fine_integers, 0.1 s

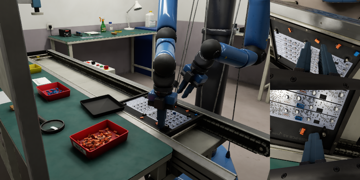R 540 64 800, 0 0 -100, -25 97 0, 0. L 343 43 853, 3 -43 -90, 18 89 -42, 20. Base. Camera 1154 443 1215, -72 -59 -37, -64 77 0
54016,6444,79995,-3916,31123,-11,0,34304,4296,85329,2619,29908,-6745,2019,0,0,0

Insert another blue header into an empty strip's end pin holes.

54197,6515,80426,-2198,31296,-11,1800,34296,4292,85340,2619,29903,-6743,2019,-2,13,2
